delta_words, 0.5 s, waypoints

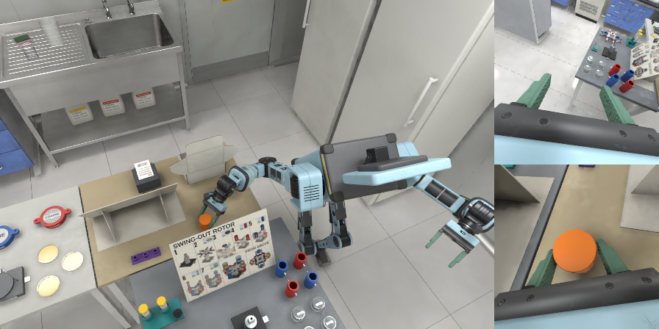R -134 1436 798, -47 71 -53, -75 0 66, 65. L 741 1109 498, -68 49 -55, -63 0 78, 81. Base. Camera 1483, 4 78 62, 100 -5 0

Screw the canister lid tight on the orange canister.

R right 3 up 17 away 3 tipaway 0 open 15 L right 0 B500500500
